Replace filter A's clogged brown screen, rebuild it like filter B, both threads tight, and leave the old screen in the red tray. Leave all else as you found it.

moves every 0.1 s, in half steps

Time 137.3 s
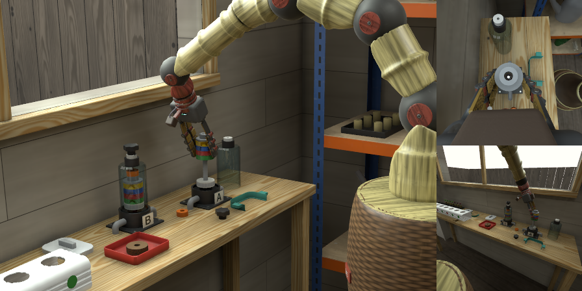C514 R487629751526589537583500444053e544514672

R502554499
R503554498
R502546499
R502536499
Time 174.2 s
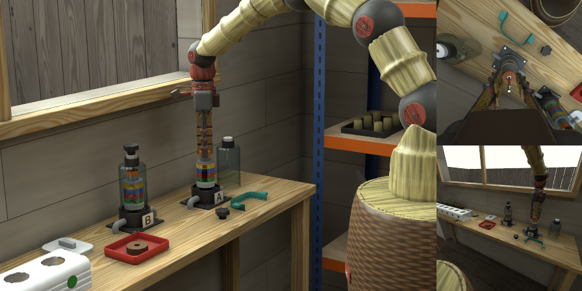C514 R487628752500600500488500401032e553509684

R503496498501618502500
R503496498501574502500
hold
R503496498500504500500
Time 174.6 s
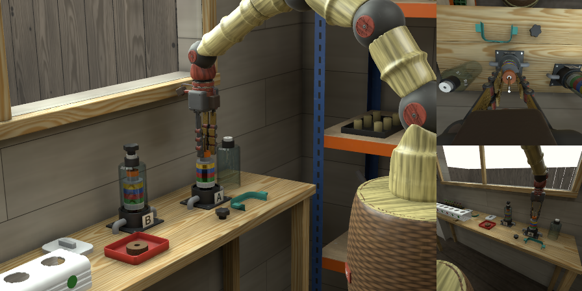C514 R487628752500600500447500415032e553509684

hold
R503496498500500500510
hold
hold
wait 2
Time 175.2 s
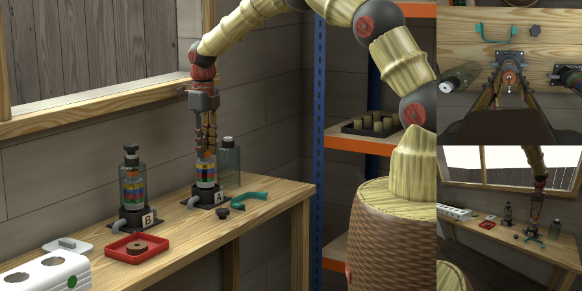C514 R487628752500600500446500416036e553509684

hold
hold
R501496497500472500500
R501496497502430499500
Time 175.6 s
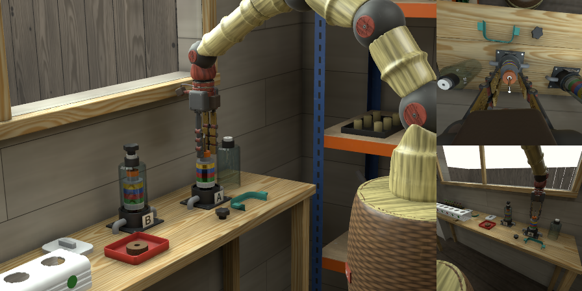C514 R487628752500600500457500410042e553509684

R501496497502398499500
R502496496500388500500
R503496498500388500500
R503496498500388500500
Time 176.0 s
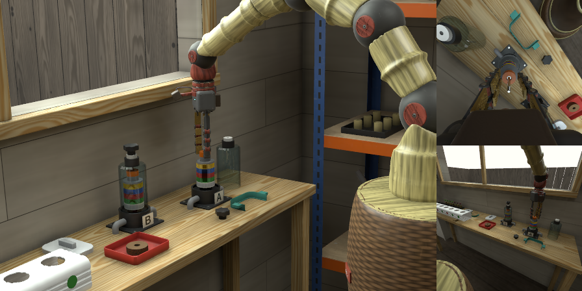C514 R487628752500600500532500405042e553509684

R502494499502386499500
R501496497502386499500
R501496497500388500500
R503496498499388498500
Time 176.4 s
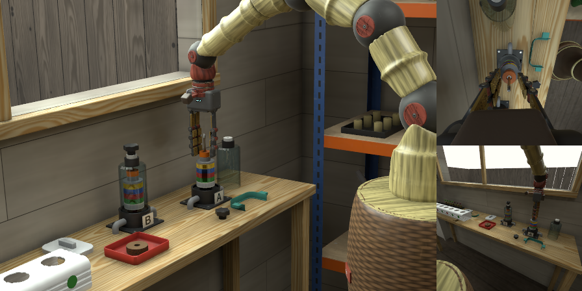C514 R487628752500600500590500456042e553509684

R504494500500388500500
R503496498502386499500
R502496496502388499500
R501496497502388499500
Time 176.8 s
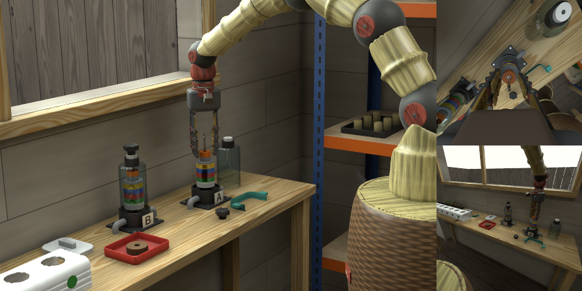C514 R487628752500600500595500532042e553509684

R502496499500388500500
R503496498500386500500
R503496498500414500500
R502496496500456500500
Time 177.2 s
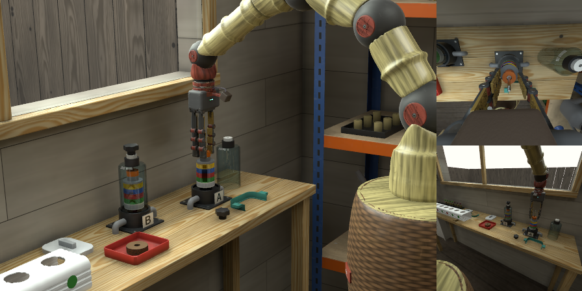C514 R487628752499600500554500584042e554509684

hold
hold
R502496499
R502496499502500499478
hold
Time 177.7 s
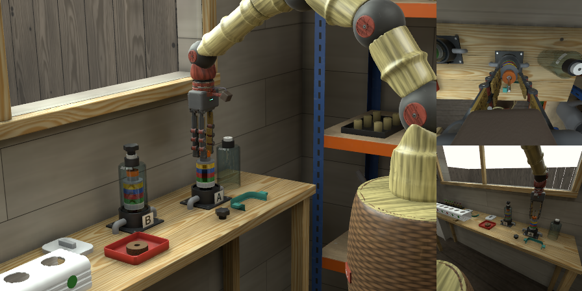C514 R487628752500600500553500585042e553509684

R502496496500500500500
hold
hold
hold
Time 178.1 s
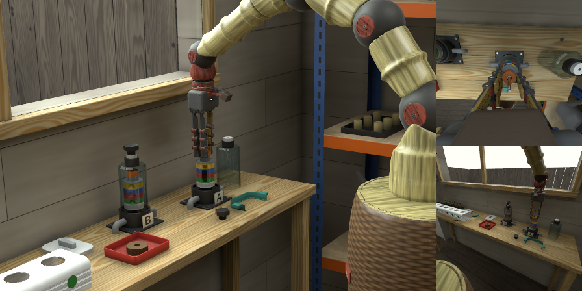C514 R487628752500600500553500585032e553509684

hold
hold
R502496499500512500500
R502496499500554500500
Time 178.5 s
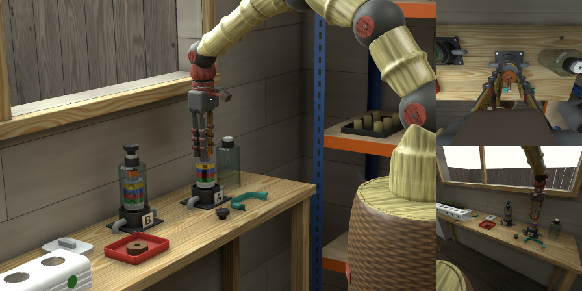C514 R487628752500600500558500582032e553509684

R502496499500598500500
R502496499500622500500
R502496499501626502500
R502496499501626502500
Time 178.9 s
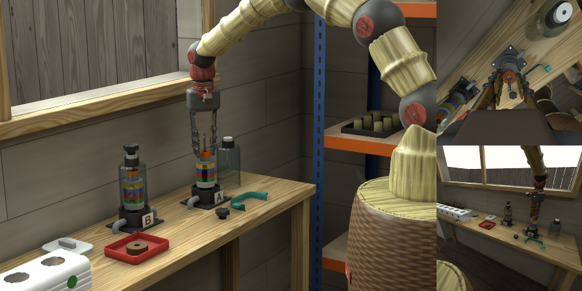C514 R487628752501600500599499513032e553510684

R502496499499626503500
R503496498499626503500
R503496498501620502500
R503496498501596502500
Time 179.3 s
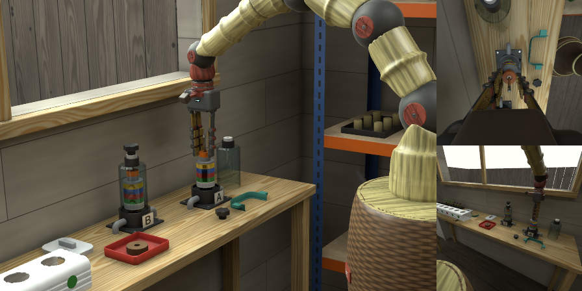C514 R487628752501600499575499434032e553510684

R503496498501572502500
R503496498501558502500
R503496498501554502500
R503496498501554502500
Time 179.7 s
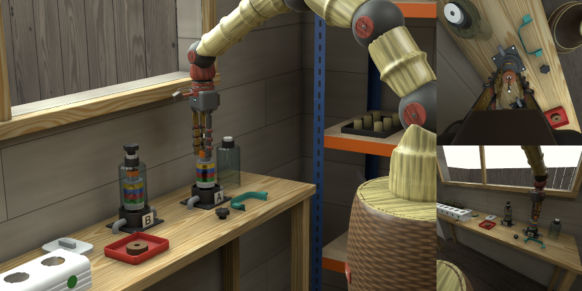C514 R487628752500600499543499410032e553510685

R503496498503554501500
R503496498503556501500
R503496498500552500500
R503496498500536500500
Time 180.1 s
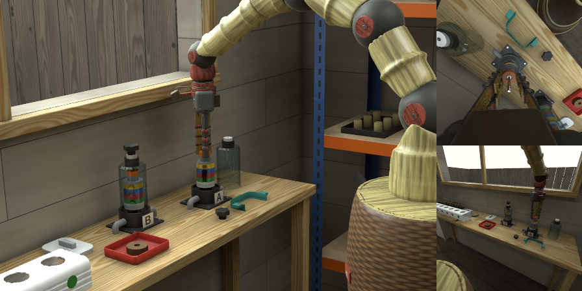C514 R487628752500600499510499401032e553509684

hold
hold
R502496499502500499526
hold
